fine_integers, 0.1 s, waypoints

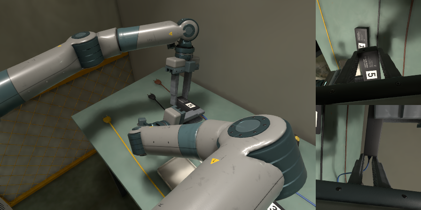R 708 54 129, 95 4 -31, 31 -3 95, 20. L 709 158 139, -31 -11 -95, 95 0 -31, 50. Camera 297 -308 663, 42 63 -65, 77 -63 -11
70753,5360,12930,14477,14527,10913,1952,70901,15782,13899,-20816,-21150,4505,4951

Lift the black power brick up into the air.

70924,6512,12930,14457,14552,10934,1952,70792,15789,13976,-20834,-21106,4535,3960
